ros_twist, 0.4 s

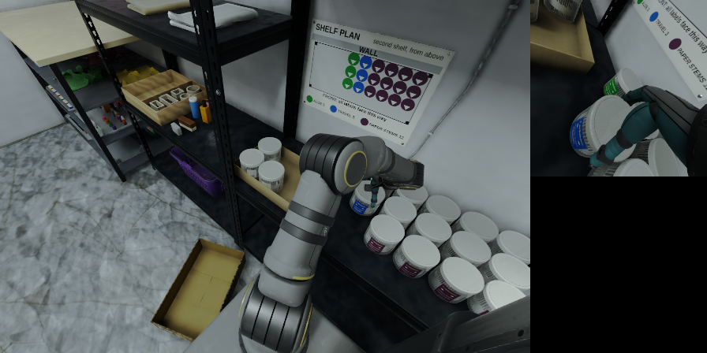R 92 -515 623, 0 1 -100, 64 -77 0, 81, tips 13 -17 100, 18 86 105, 4 83 106. Base. Head -48 47. Camera -7 98 1245, 46 -51 -73, -74 -67 0

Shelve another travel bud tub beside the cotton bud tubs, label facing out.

twist: {linear: {x: -0.002, y: -0.003, z: -0.005}, angular: {x: -0.01, y: 0.01, z: 0.01}}
gripper: {position: 0.073}
thumb: {thumb_x: 0.003, thumb_y: -0.003, thumb_z: -0.001}
index: {index_x: 0.001, index_y: 0.003, index_z: -0.001}
middle: {middle_x: -0.001, middle_y: 0.005, middle_z: 0.000}
cmd_vel: {linear: {x: 0.000, y: 0.000}, angular: {z: 0.000}}
head: {pan: 0.00, tilt: 0.00}
